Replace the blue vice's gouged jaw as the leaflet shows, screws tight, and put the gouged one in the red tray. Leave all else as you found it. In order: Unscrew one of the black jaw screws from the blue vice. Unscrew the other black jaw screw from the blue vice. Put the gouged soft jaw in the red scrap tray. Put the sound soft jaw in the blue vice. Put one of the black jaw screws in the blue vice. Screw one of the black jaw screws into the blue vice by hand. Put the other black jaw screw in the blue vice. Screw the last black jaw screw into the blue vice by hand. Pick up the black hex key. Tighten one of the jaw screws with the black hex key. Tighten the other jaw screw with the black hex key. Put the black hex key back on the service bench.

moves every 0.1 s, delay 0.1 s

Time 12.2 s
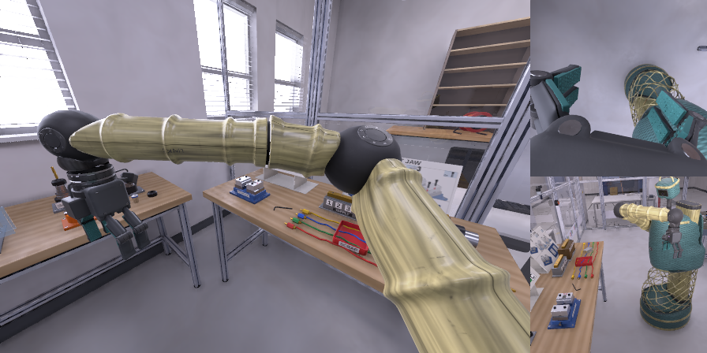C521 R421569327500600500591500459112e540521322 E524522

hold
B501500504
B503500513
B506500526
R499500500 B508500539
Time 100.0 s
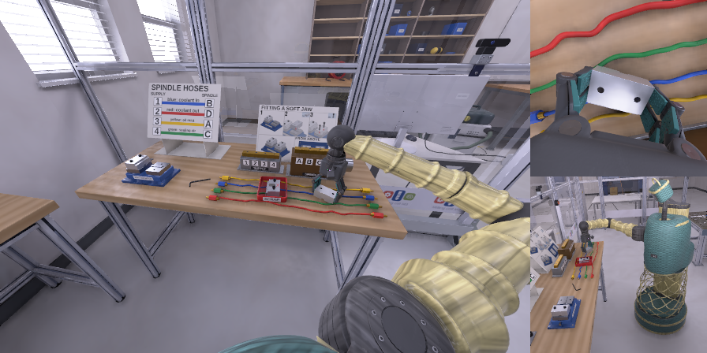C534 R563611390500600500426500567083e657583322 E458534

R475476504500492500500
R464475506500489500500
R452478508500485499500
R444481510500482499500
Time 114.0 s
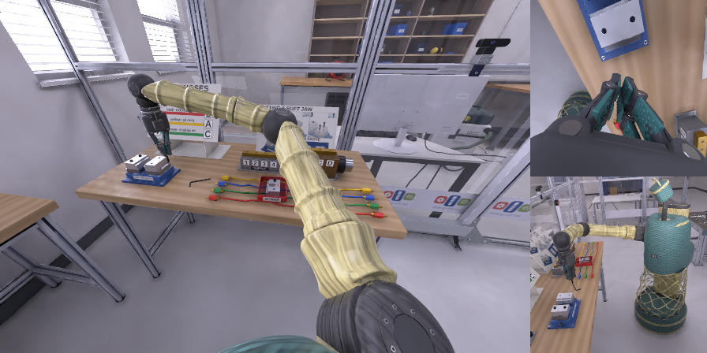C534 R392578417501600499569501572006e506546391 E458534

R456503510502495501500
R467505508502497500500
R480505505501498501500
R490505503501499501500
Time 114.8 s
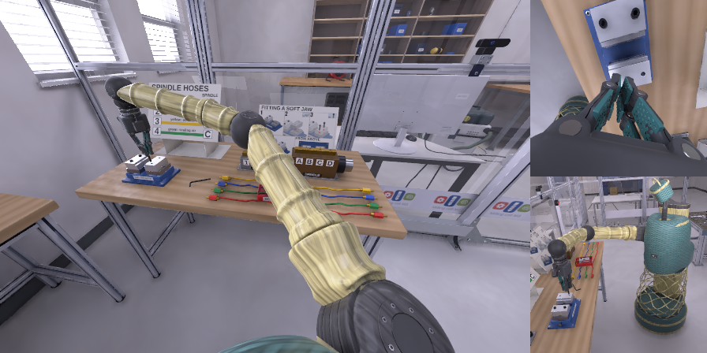C534 R376580420500600500565500576006e488546385 E458534

R499502500
R500504500
R500505500
R500505500
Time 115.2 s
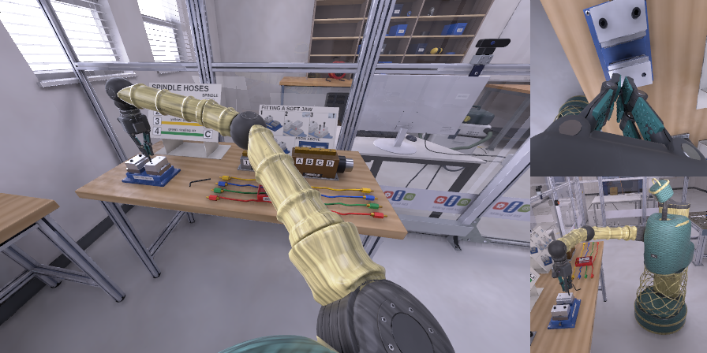C534 R376582421500600500565500576006e488547385 E458534

R500506499
R500506499
R500505500
R500505500
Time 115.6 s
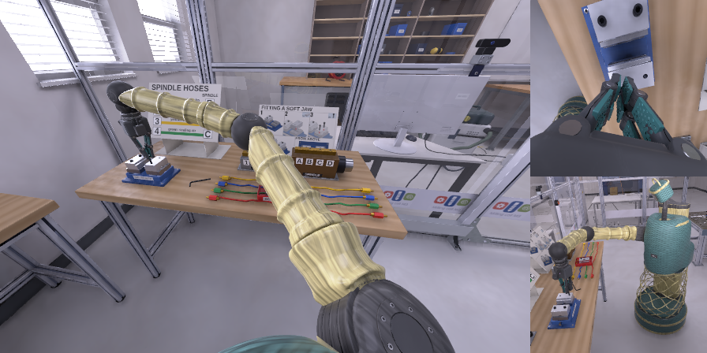C534 R376584420500600500565500576006e489548385 E458534

R500505500
R500505500
R500505500
R500505499
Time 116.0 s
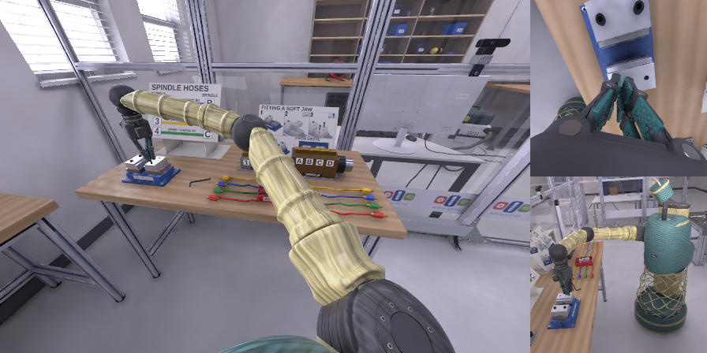C534 R376587421500600500565500576006e489550386 E458534

R500505499
R500505500
R500505500
R500505499
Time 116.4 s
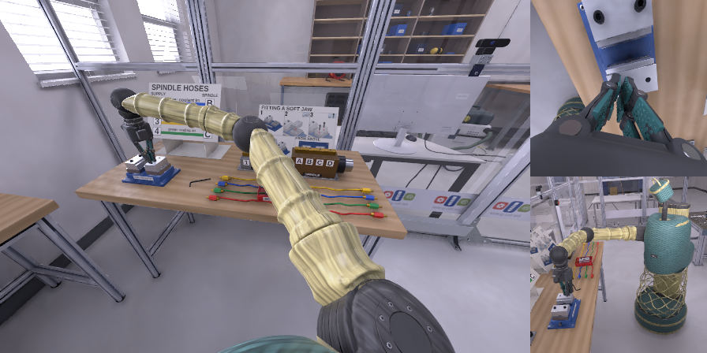C534 R376589421500600500565500576006e489551386 E458534

R500504499
hold
hold
R500500500500518500500
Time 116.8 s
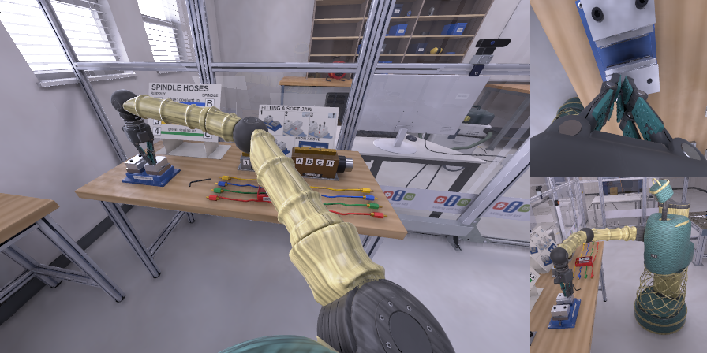C534 R376591420500600500565500576006e490551386 E458534

R500499499500537500500
R499499499500546500500e501478494
R500499499500549500500e501467491
R500499500500550500500
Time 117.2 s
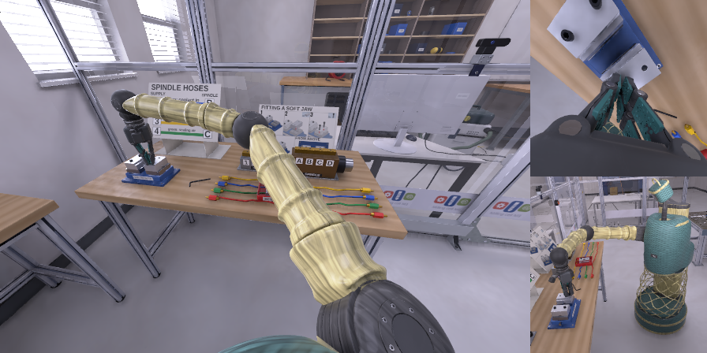C534 R376591421500600500598500520006e490543384 E458534

R500499500500550500500
R500499500500550500500
R500499500500551500500
R500499500500551500500
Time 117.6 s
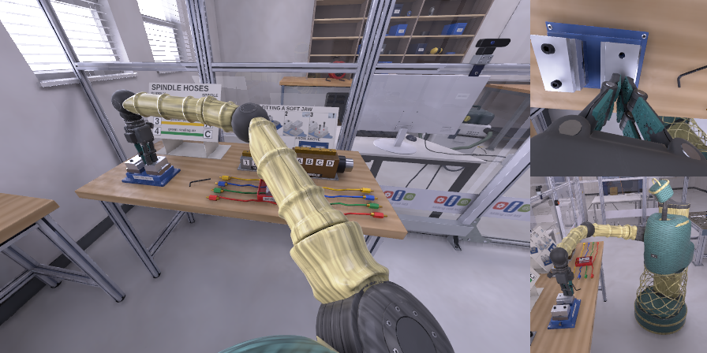C534 R376591421500600500584500446006e490540383 E458534

R500499500500550499500
R500499500500550499500
R500499500501550500500
R500499500501550500500
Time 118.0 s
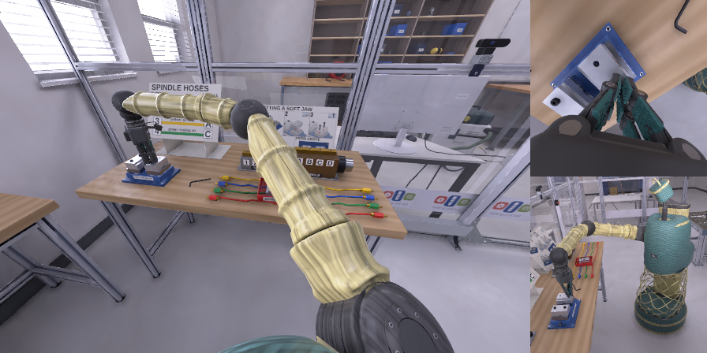C534 R376591421500600500522500402006e490537382 E458534

R500499500500550500500
R500499500500550500500
R500499500500551500500
R500499500500551500500
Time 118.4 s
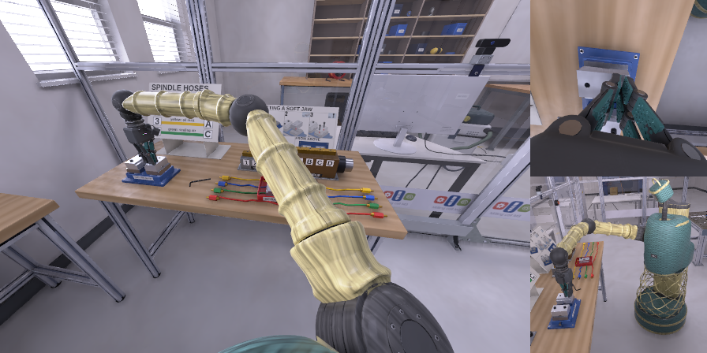C534 R376591420500600499447499415006e489534381 E458534

R500499500500550499500
R500499500500550499500
R500499500501551500500e497486493
R500499500501551500500
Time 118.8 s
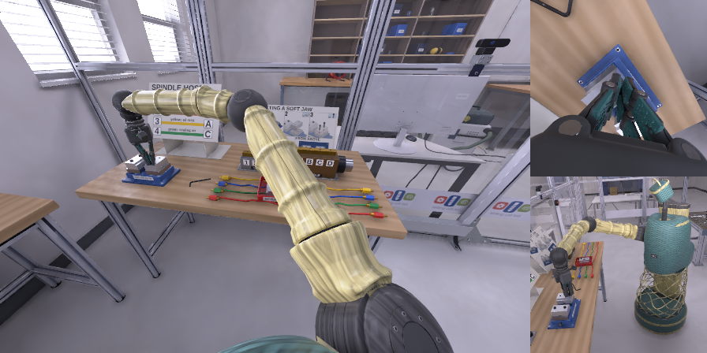C534 R376591420499600500403499477006e489529378 E458534

R500499500500550499500
R500499500500550499500
R500499500501552500500
R500499500501552500500
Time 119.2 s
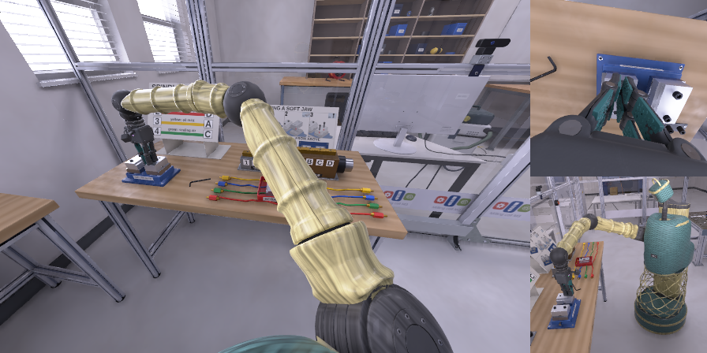C534 R376591420499600500415500552006e487525376 E458534

R500499500500552499500
R500499500500552499500
R500499500501549500500
R500500500501542500512
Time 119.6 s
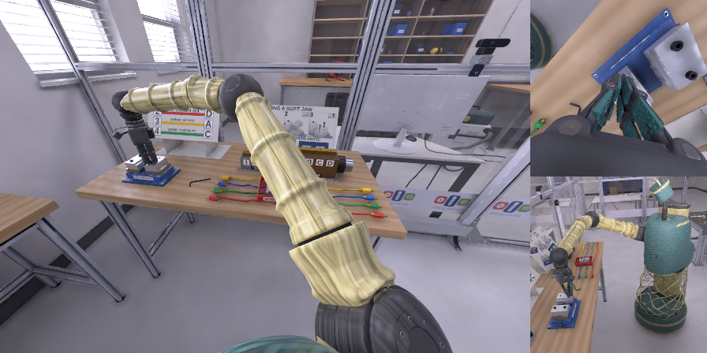C534 R376591420499600500477500597006e486520372 E458534

R500499500500510499500
R500499500500475499500
R500500500500456500500
R500500499500449500500
